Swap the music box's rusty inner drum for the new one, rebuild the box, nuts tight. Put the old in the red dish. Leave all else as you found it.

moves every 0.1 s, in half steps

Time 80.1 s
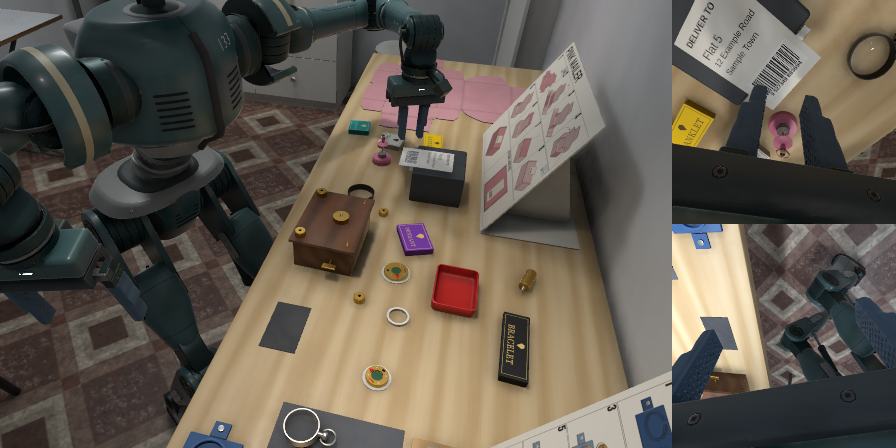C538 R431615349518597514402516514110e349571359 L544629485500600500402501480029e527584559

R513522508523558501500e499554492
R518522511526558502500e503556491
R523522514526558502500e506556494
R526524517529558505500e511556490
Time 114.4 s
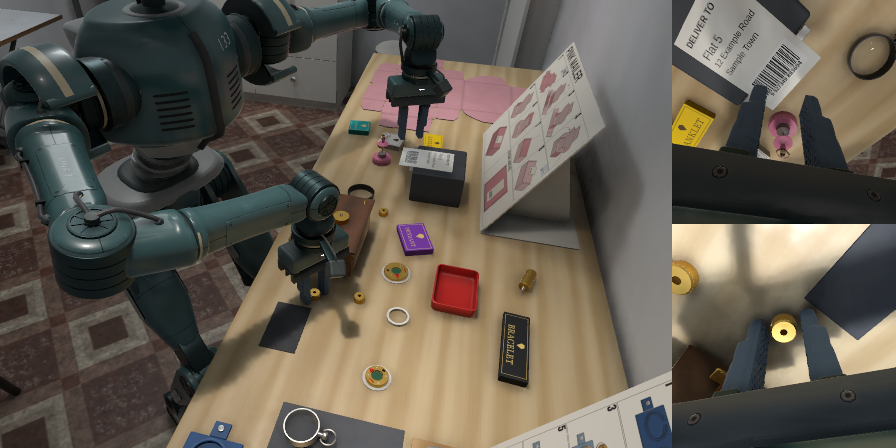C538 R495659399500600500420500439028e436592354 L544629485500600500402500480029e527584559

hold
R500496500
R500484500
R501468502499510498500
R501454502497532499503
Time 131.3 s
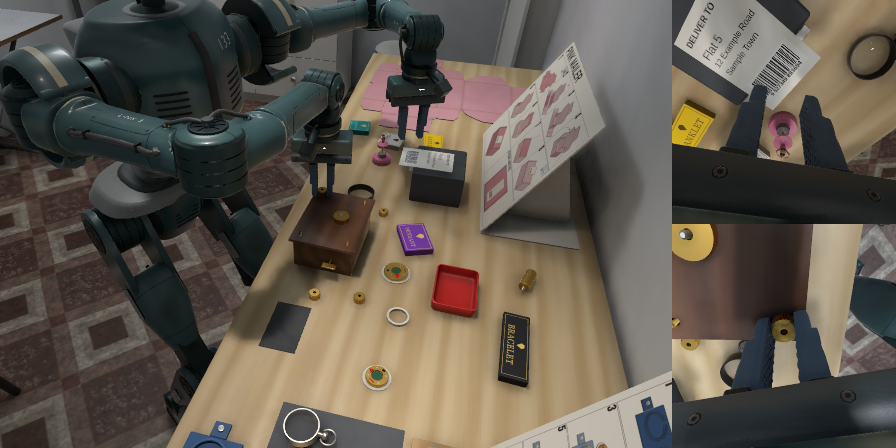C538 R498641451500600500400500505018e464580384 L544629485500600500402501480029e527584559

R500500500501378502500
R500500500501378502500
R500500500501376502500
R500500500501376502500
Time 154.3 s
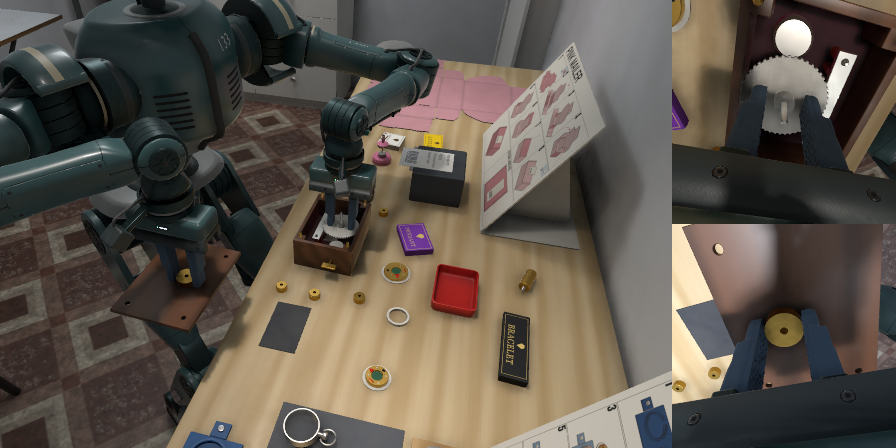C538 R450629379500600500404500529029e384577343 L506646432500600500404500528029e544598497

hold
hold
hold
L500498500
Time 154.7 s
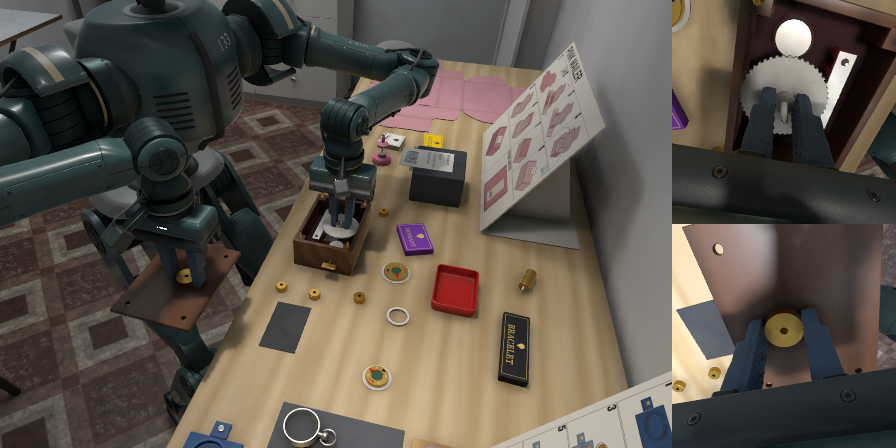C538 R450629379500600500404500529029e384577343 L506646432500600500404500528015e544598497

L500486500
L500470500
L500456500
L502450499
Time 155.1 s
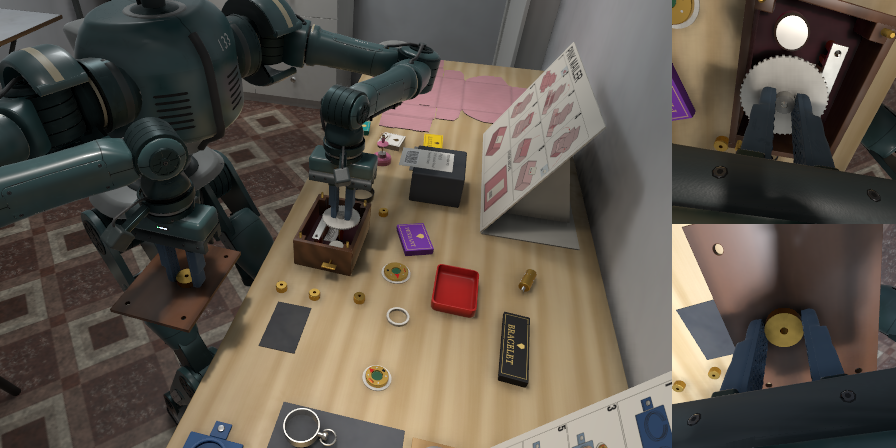C538 R450629379500600500404500529029e384577343 L506639432500600500404500528015e544595497

L516446499
L537452498
L570470496e507472529
L599490493e505486536
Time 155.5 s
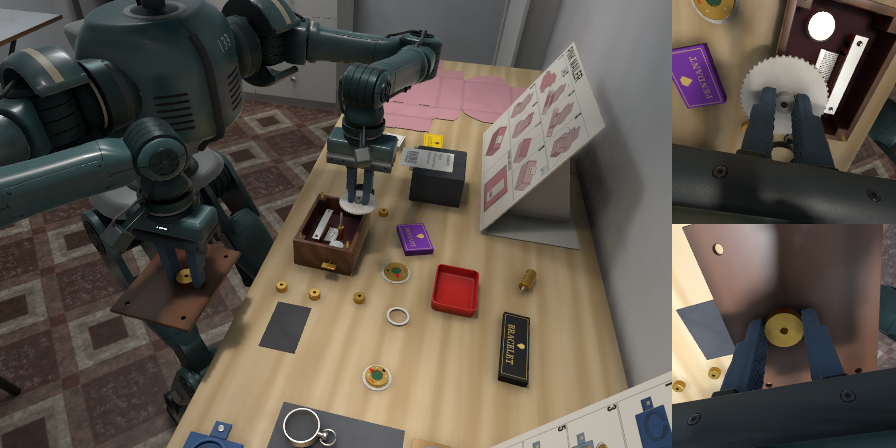C538 R450629379500600500404500529029e384577343 L514631431500600500404500528015e545589499

L611504494e503498535
L611514494e501500523
L611526494499500498500
L609532492
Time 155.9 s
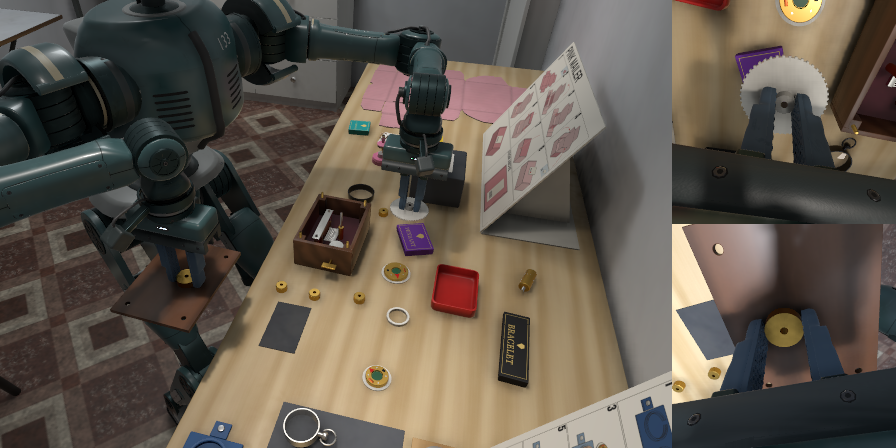C538 R450629379500600500404500529029e384577343 L540635429500600501404499528015e546589504

L608538495
L607540493
L601548493
L591558494
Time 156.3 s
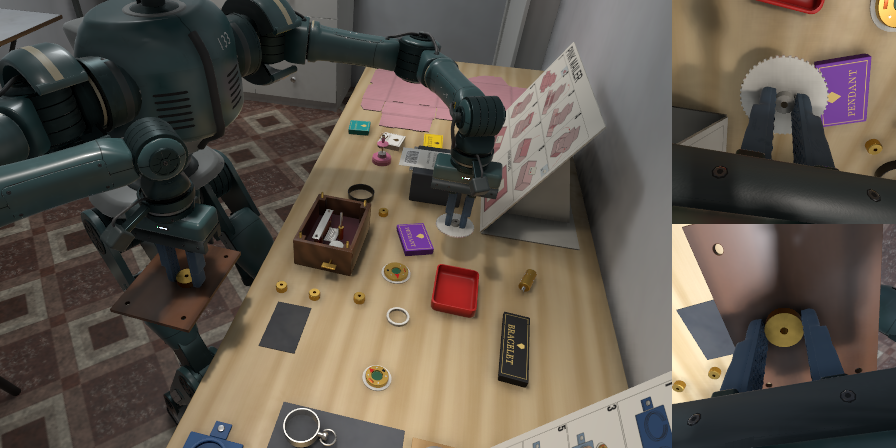C538 R450629379500600500404500529029e384577343 L561644428499600501404499528015e545592502

L559568496
L530570497
L508562498
L502546499497500499500
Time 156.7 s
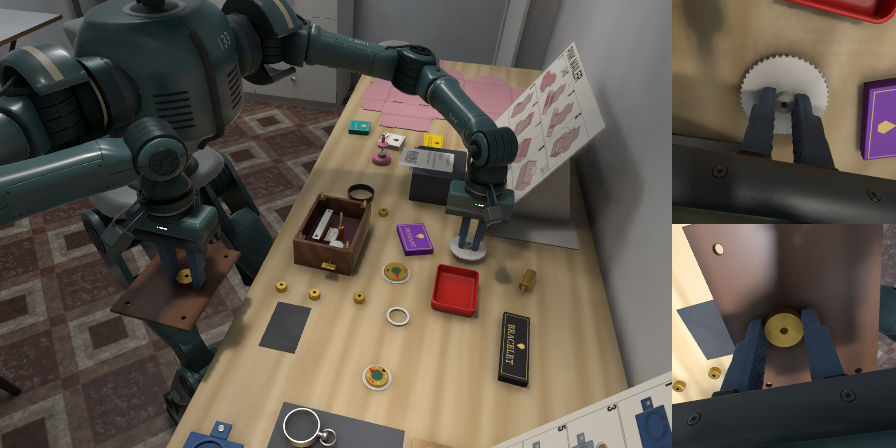C538 R450629379500600500404500529029e384577343 L567657428500600501404500528015e544597500

L500524500
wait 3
L500502500
L500506500
L500500500
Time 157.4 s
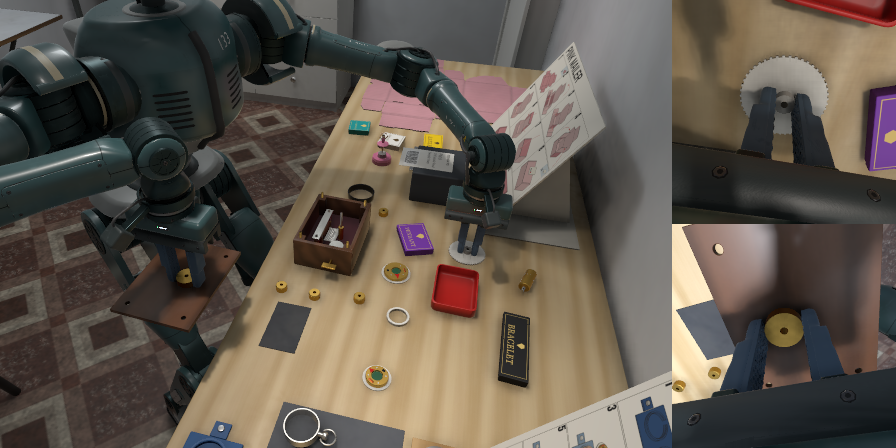C538 R450629379500600500404500529029e384577343 L567659428500600500404500528015e544598500

hold
hold
hold
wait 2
L500500500500500500511
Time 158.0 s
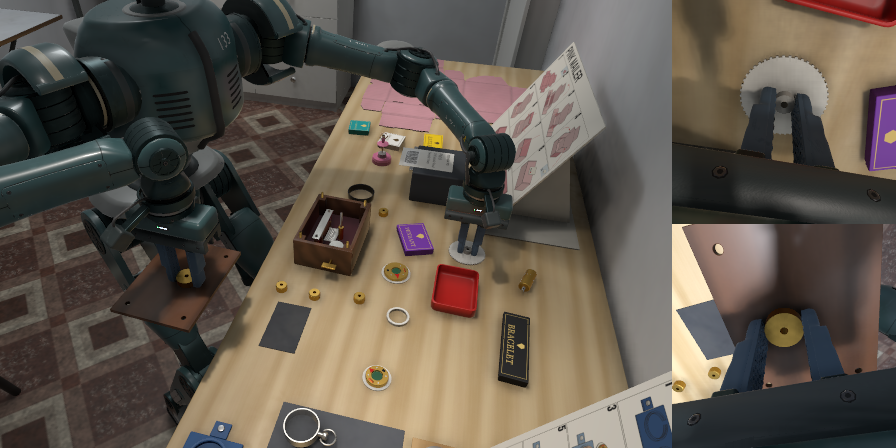C538 R450629379500600500404500529029e384577343 L567659428500600500404500528015e544598500

hold
hold
hold
hold
L500492500
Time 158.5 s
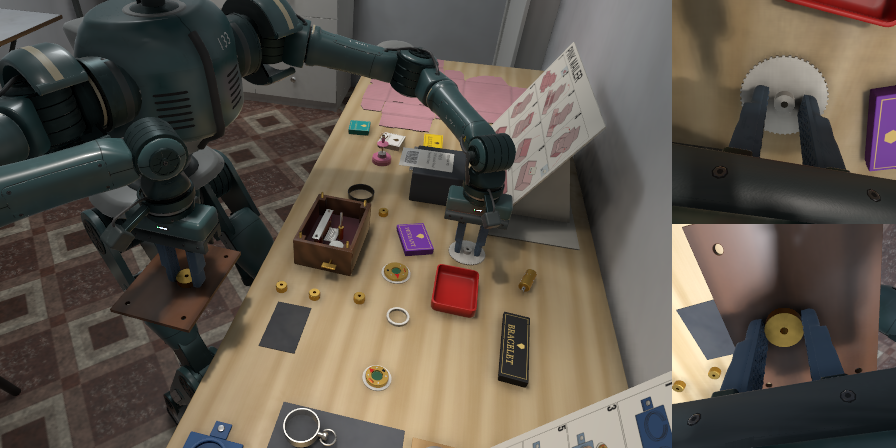C538 R450629379500600500404500529029e384577343 L567659428500600500404500528026e544598500

L500478500
L492454501500500500497
L479432500500500500497
L453428505
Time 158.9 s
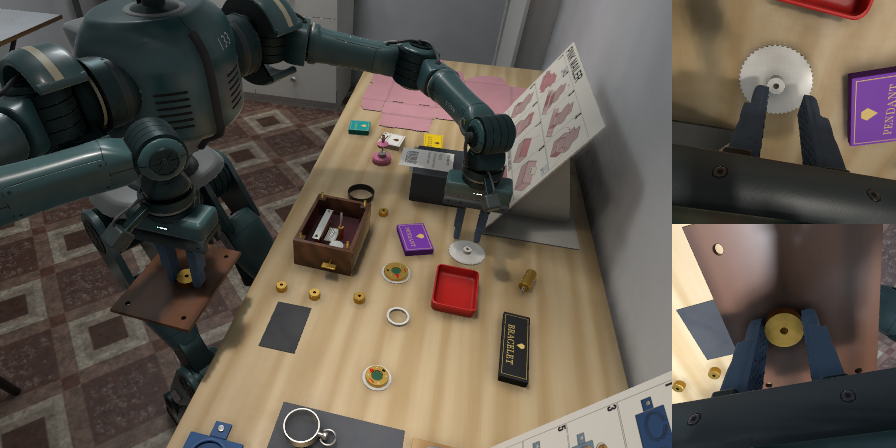C538 R450629379500600500404500529029e384577343 L566650428500600500404500528026e545595501

L423440508
L400452509503502501500
L392458510
L392462510
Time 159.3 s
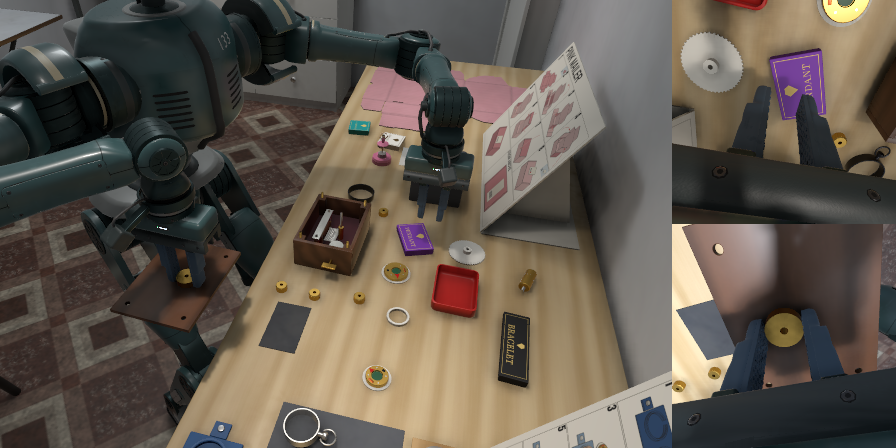C538 R450629379500600500404500529029e384577343 L544638430501600500404501529023e546591505

L390466510
L387474509
L385484510
L385492510
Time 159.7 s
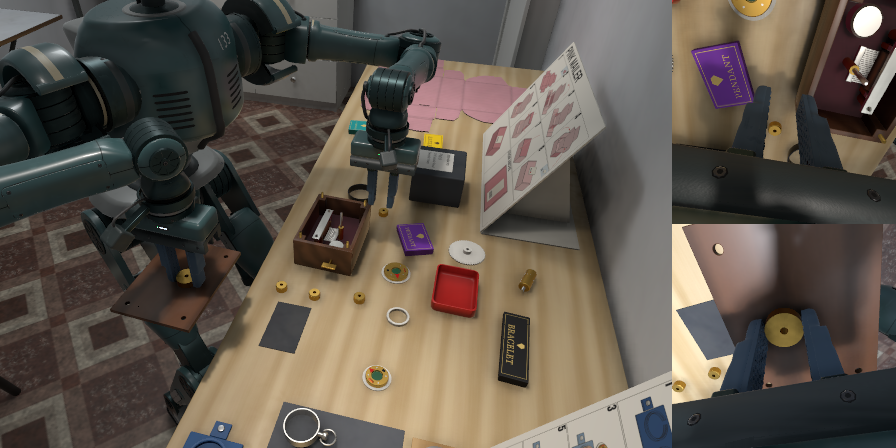C538 R450629379500600500404500529029e384577343 L521633432501600500404501529023e546591503

L385498510
L394506509
L406516509
L433526507
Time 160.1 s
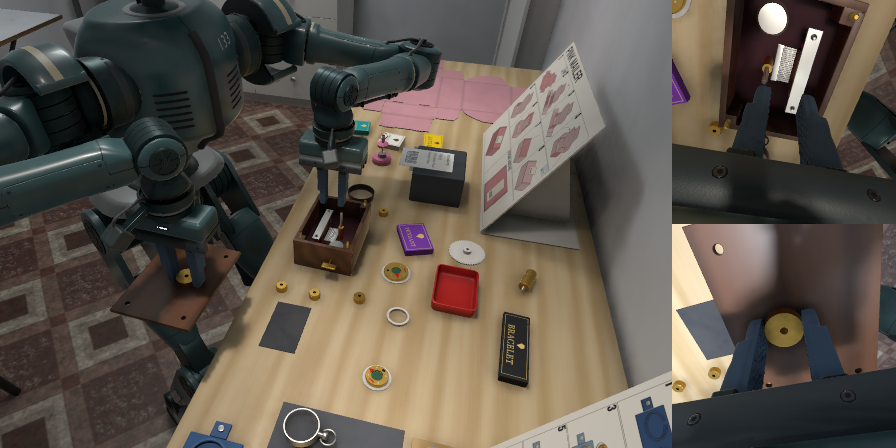C538 R450629379500600500404500529029e384577343 L502634434500600500404501529023e544592495

L465532503
L489524499
L497512499
hold
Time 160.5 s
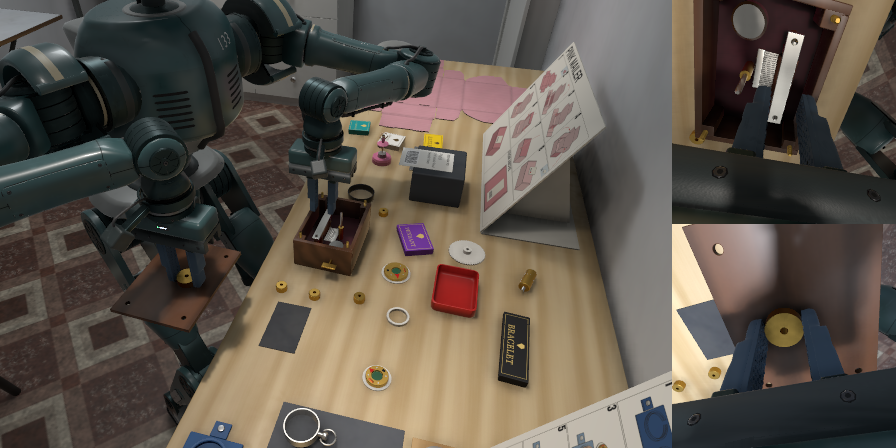C538 R450629379500600500404500529029e384577343 L497639434500600500404500529023e544595493

hold
hold
L503510501
L503522501
L500536500
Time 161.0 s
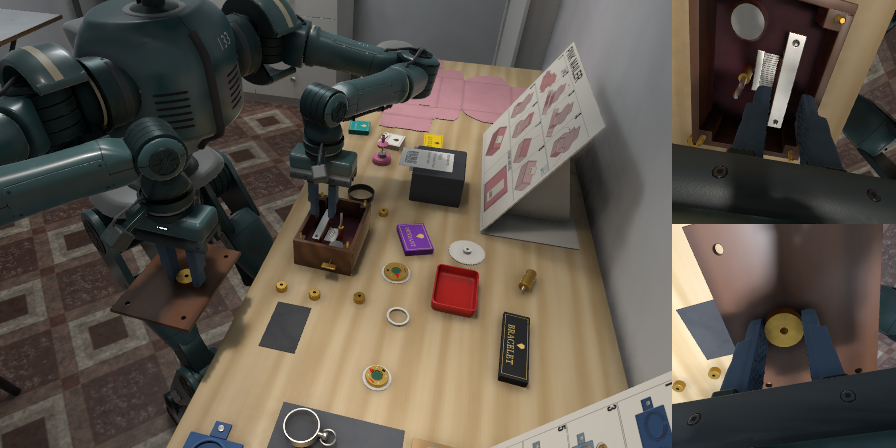C538 R450629379500600500404500529029e384577343 L498642434500600500404500529023e544596494

L499542498
L500536500
L501524502
L500512500
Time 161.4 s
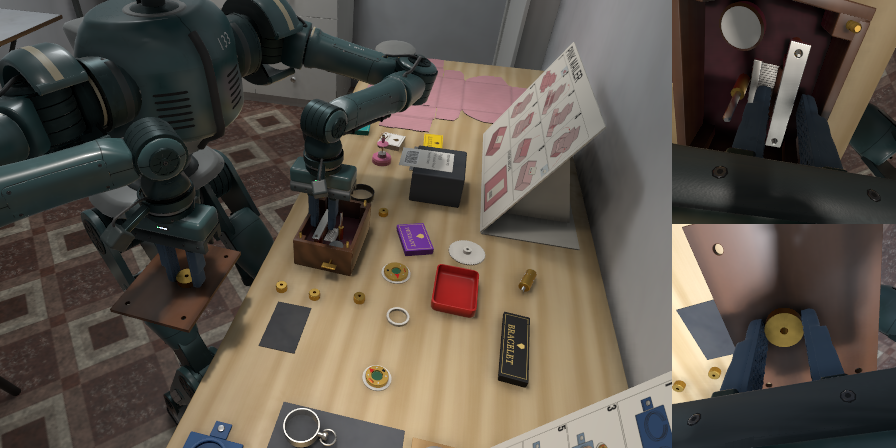C538 R450629379500600500404500529029e384577343 L498649434500600500404500529023e543600495

hold
hold
L500500500500502500477
hold
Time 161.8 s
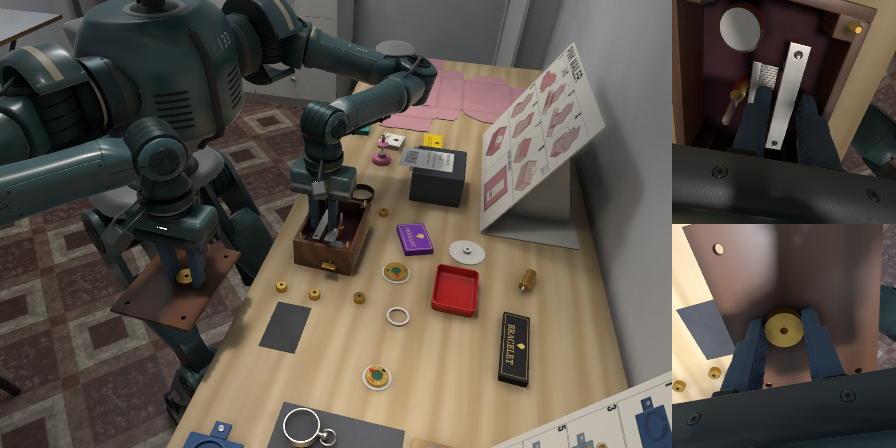C538 R450629379500600500404500529029e384577343 L498649434500600500405500530018e543600495

hold
hold
L500496500
L500482500
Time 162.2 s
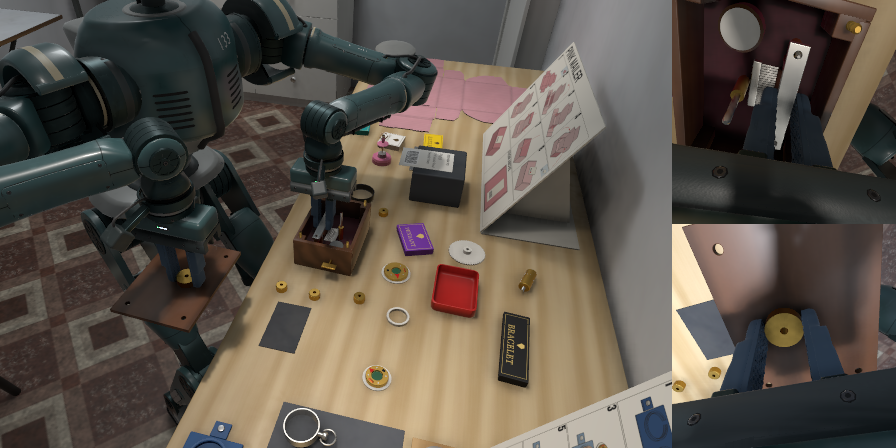C538 R450629379500600500404500529029e384577343 L498648434500600500405500530013e543600495

L500464500
L500448500
L499440498
L501438483500498500500e501460477
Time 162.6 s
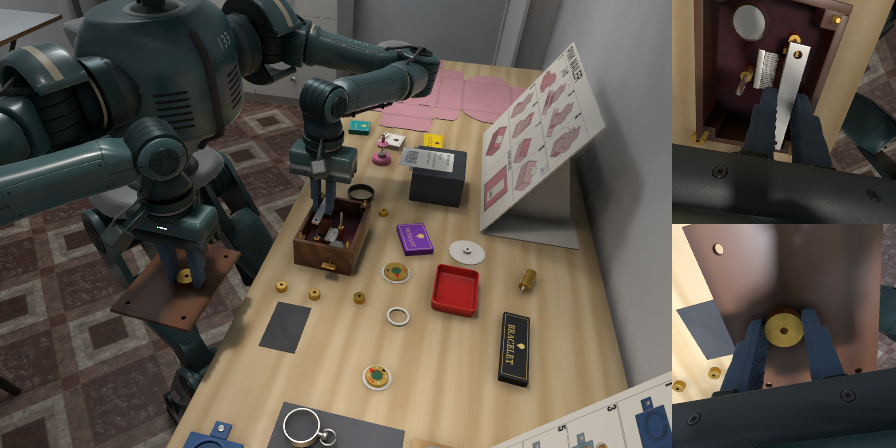C538 R450629379500600500404500529029e384577343 L498637434500600500405500530013e544595493

L505444465e497446463
L510464432500498500500e492450448
L514486405500496500500e482468430
L517498389
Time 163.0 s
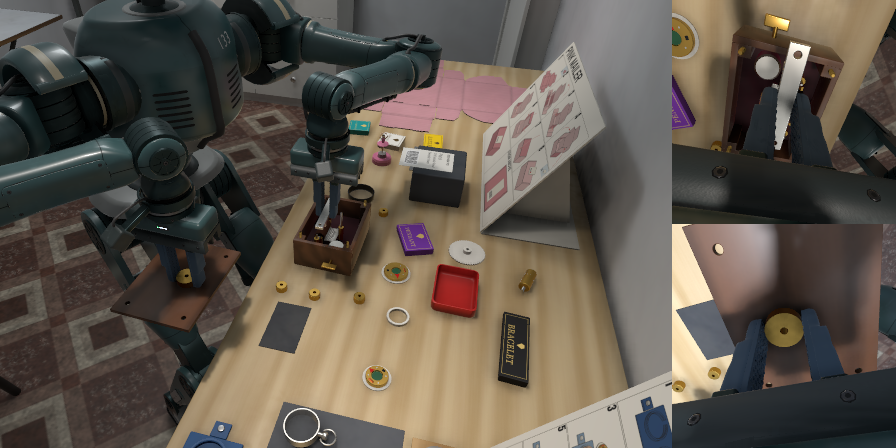C538 R450629379500600499404500529029e384577343 L500631418500600501404500527013e542586483

L518500387
L518502387498498501500
L518510387497496499500
L518528391497496499500
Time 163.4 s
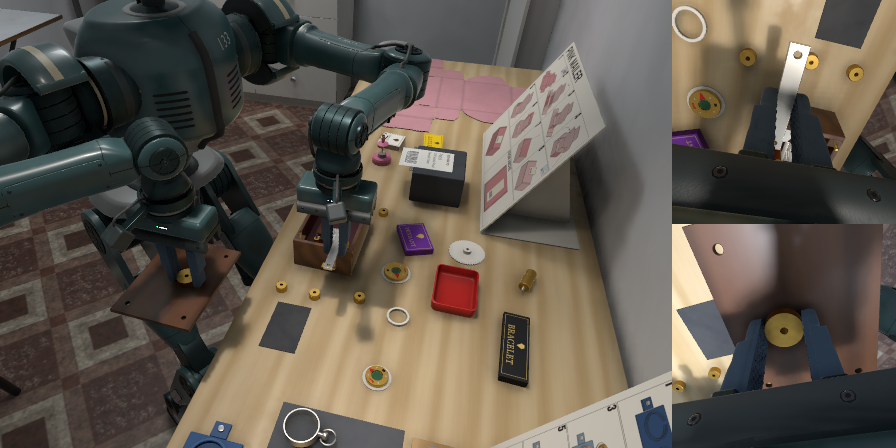C538 R450629379500600499404500529029e384577343 L503632395500600501403500525013e534585466

L516548400497496499500
L515568411
L513582424497498499500
L509584451499498498500
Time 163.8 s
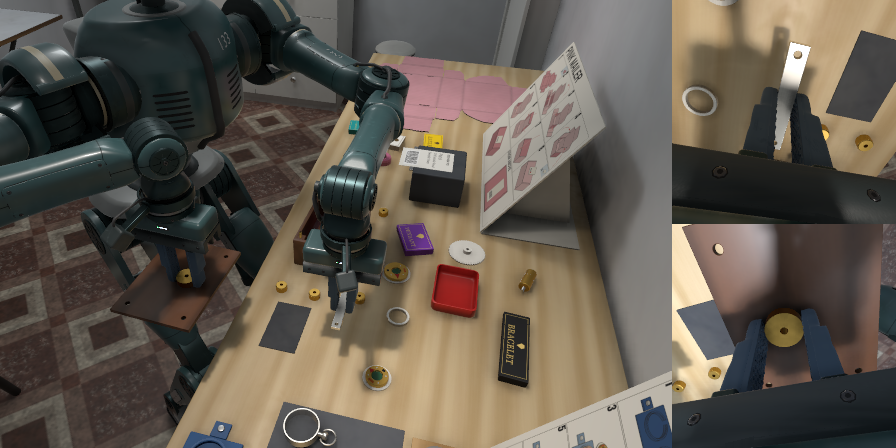C538 R450629379500600499404500529029e384577343 L506644379500600500403500524013e523590453

L505578475
L502564493
L502548499498498501500
L500526500
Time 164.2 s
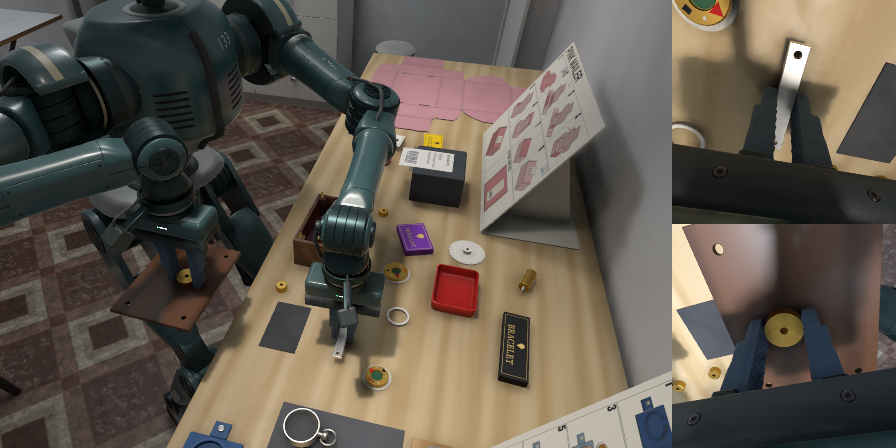C538 R450629379500600500404500529029e384577343 L506658376500600500403500523013e519596450

L500508500500500500500
hold
hold
L500500500500500500511
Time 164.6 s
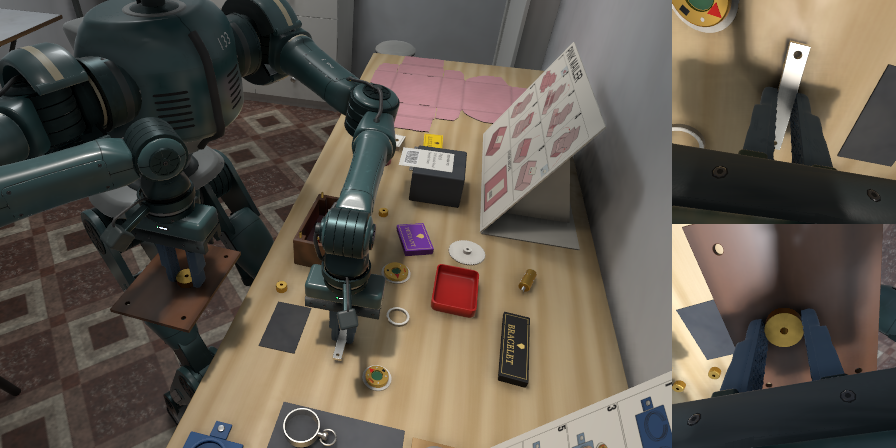C538 R450629379500600500404500529029e384577343 L506659376500600500403500523014e519597450

hold
hold
hold
L500498500
L500486500
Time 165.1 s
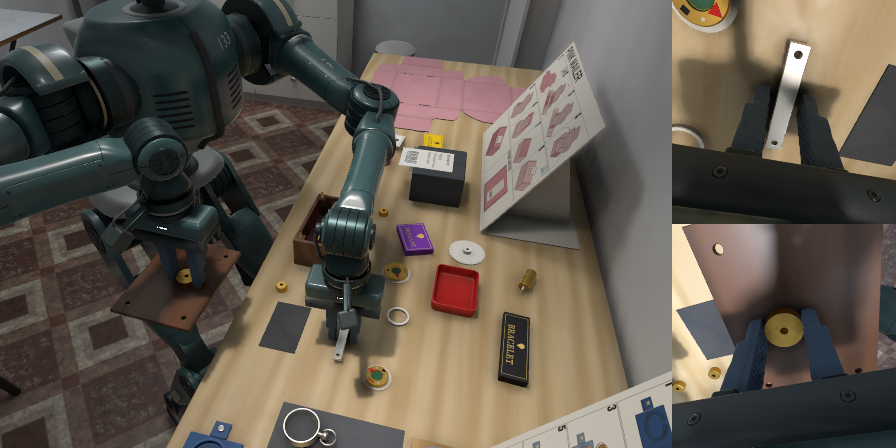C538 R450629379500600500404500529029e384577343 L506658376500600500403500523024e519597450

L501470502
L499444511
L496422527501502502500
L492416553501502504500
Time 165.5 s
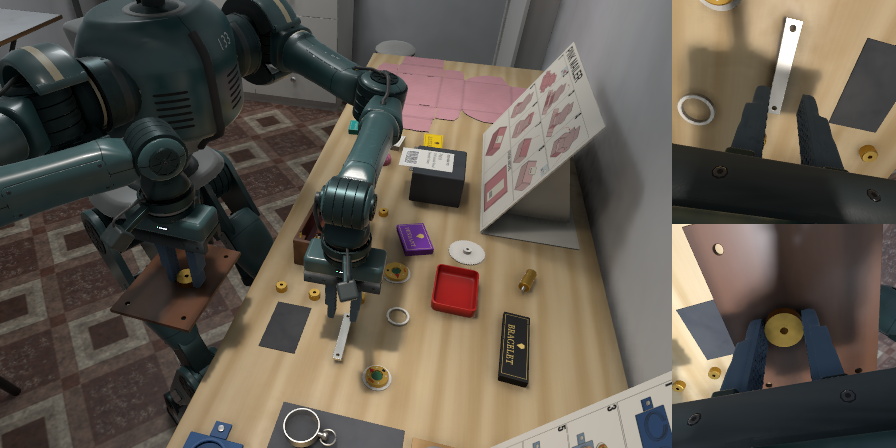C538 R450629379500600500404500529029e384577343 L506646380499600500403499524024e522592452

L489422577502502506500
L487436597502504506500
L486452605
L486472612503504503500
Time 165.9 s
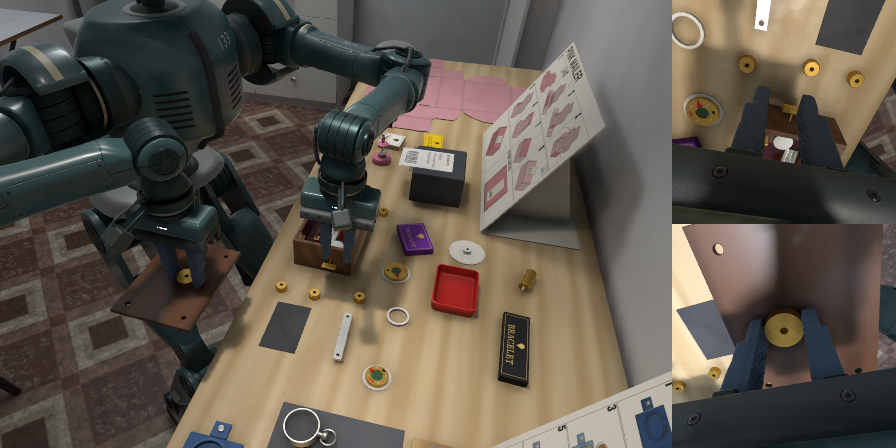C538 R450629379500600500404500529029e384577343 L503634397497600500403497525024e534587466

L485488616504504505500
L484498619504502507500
L484504619502502506500
L486514607504504505500
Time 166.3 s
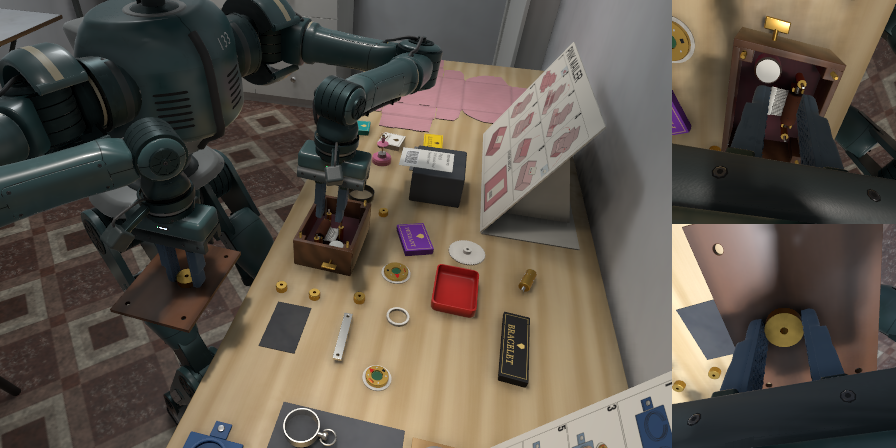C538 R450629379500600500404500529029e384577343 L500633424494600501404494528024e542588485

L487524590504504505500
L491530557504502505500
L496532527
L498522507
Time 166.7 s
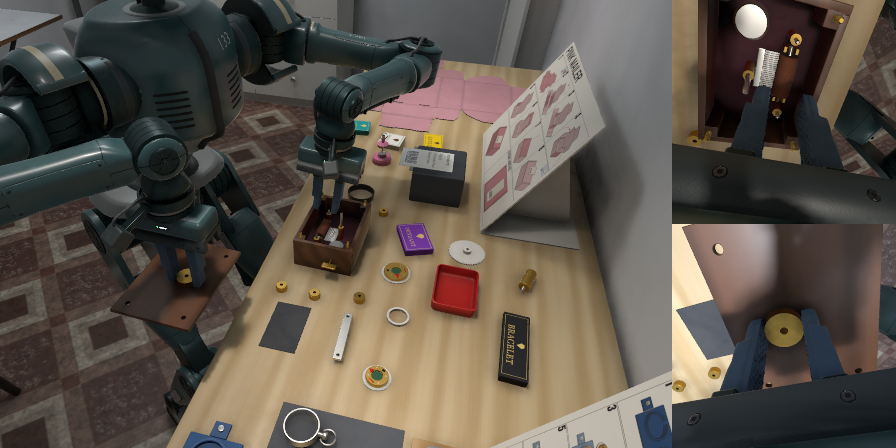C538 R450629379500600500404500529029e384577343 L499638434491600503405491529024e545592496

L498510501501502502500
hold
hold
L500514500
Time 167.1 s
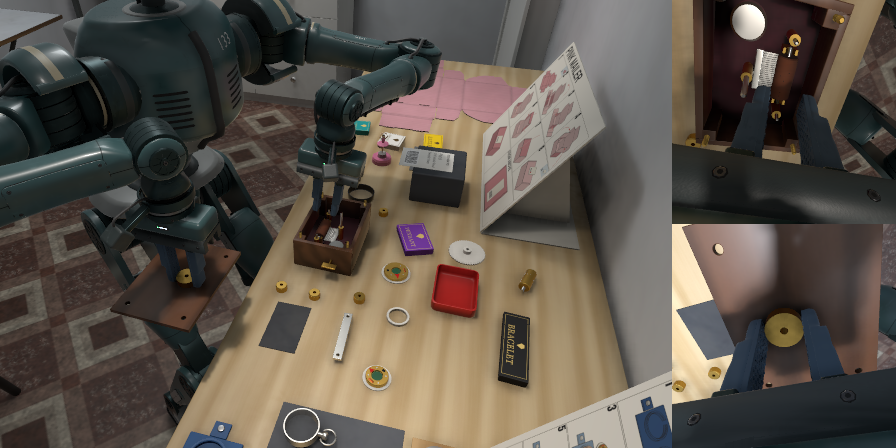C538 R450629379500600500404500529029e384577343 L499639434490600503405490530024e545592496

L498532501
L496546501
L496550501
L496544501
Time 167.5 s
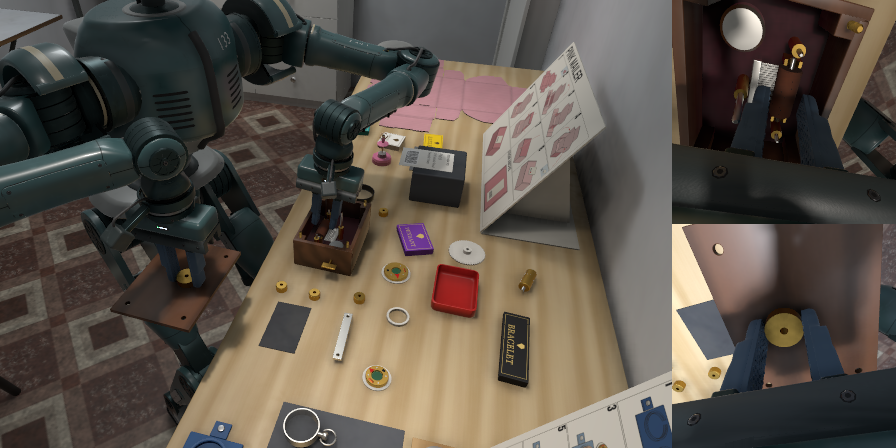C538 R450629379500600500404500529029e384577343 L498649434490599503405490530024e544597496

L496534501
L498518501
hold
L500500500
L500500500500500500492
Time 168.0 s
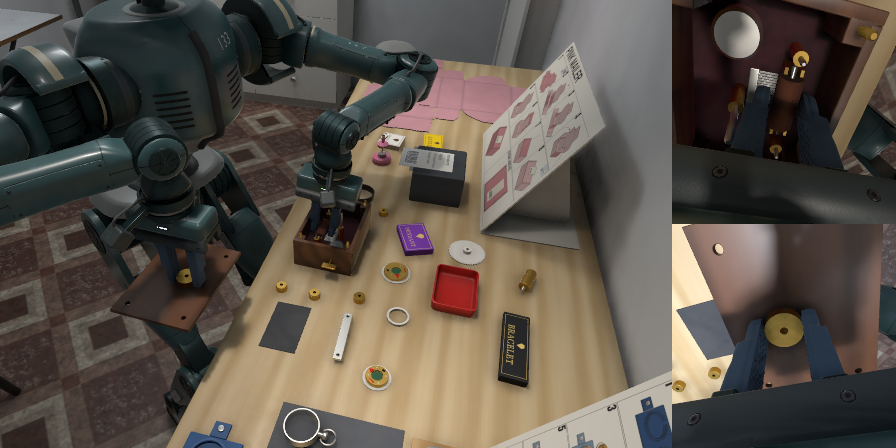C538 R450629379500600500404500529029e384577343 L498652434490600503405490530024e544599497

hold
hold
L500500500500500500492
hold
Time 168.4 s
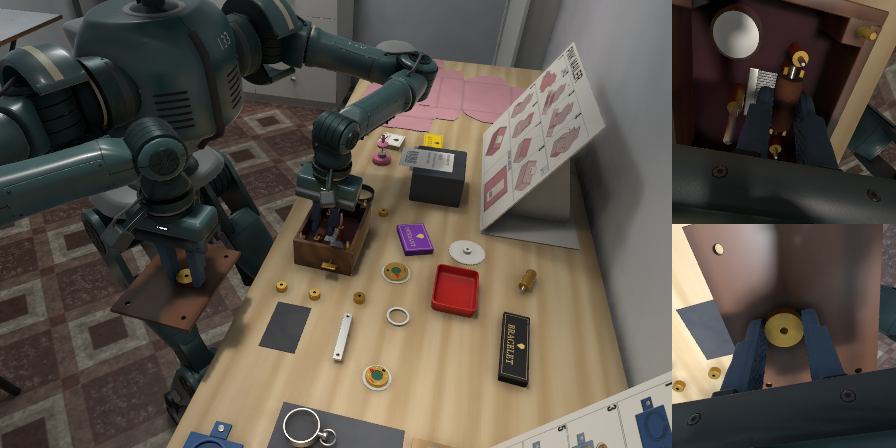C538 R450629379500600500404500529029e384577343 L498652434490599503405490530019e544599497

L500500500500500500492
L500498500
L500482500
L500462500
L500444500
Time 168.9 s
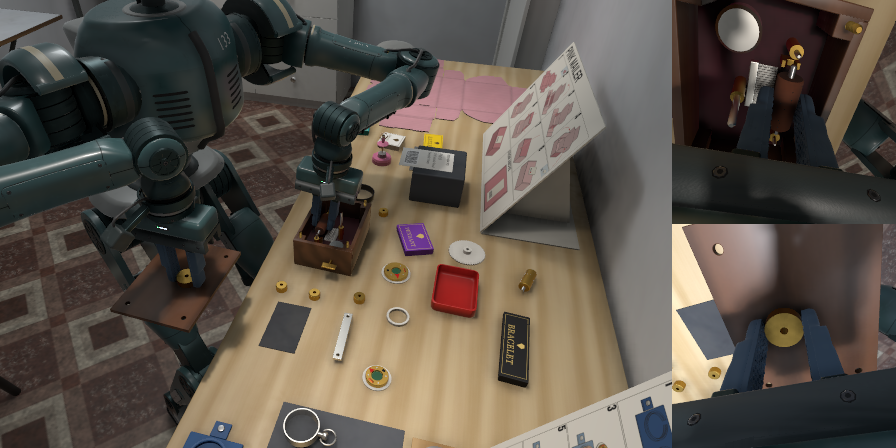C538 R450629379500600500404500529029e384577343 L498647434490599503405490530019e544597496

L502436499
L511430494
L525432486499500498500
L553452470499498496500
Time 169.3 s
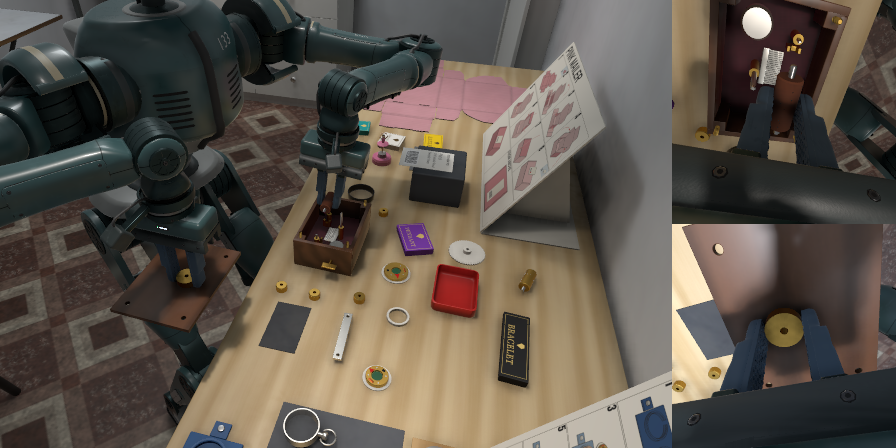C538 R450629379500600500404500529029e384577343 L500634433491600502405491530019e545590495

L576476456499498496500
L593492449499498496500
L596498446
L596506446498498494500
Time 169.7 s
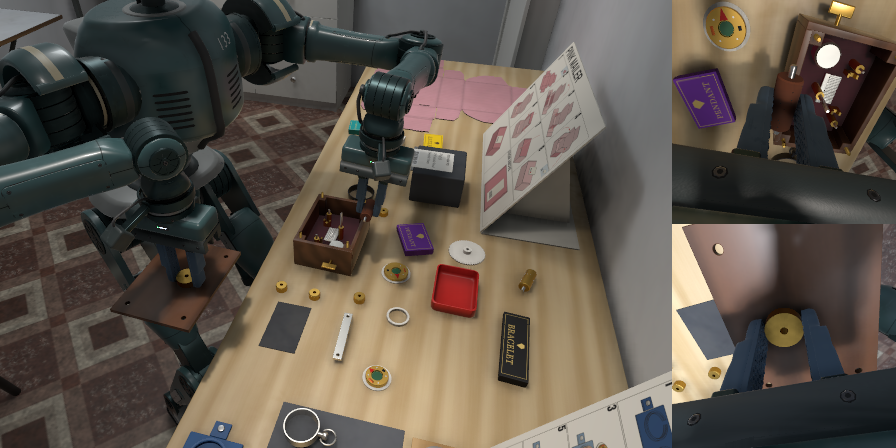C538 R450629379500600499404500529029e384577343 L520631421493600502404493528019e545588493

L596516446
L595526448498498494500
L593534449
L593540449498500494500
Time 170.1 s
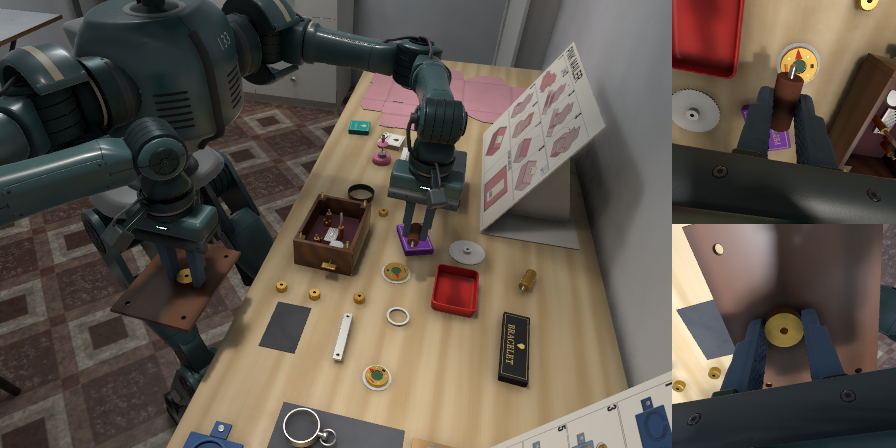C538 R450629379500600499404500529029e384577343 L537636412495600502404495527019e543588486

L591542450498498494500
L584542454498498492500
L573542460
L548538472496500495500
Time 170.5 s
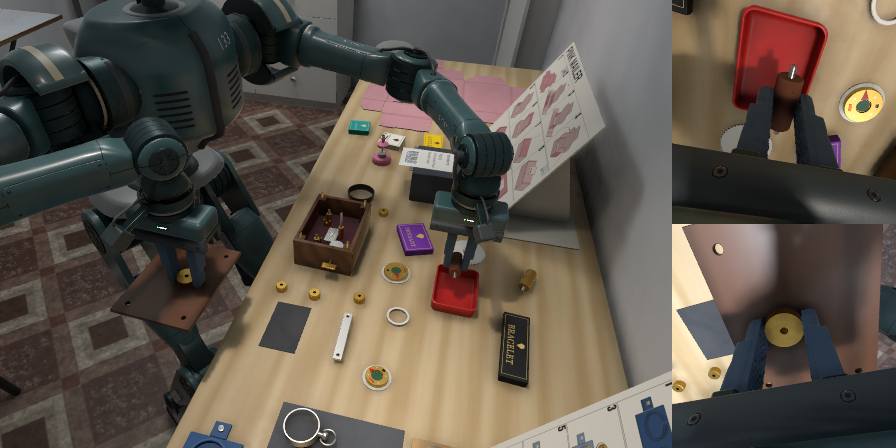C538 R450629379500600499404500529029e384577343 L556645402498600501404498526019e539590476

L523532486
L505520496499500496500
hold
L500502500
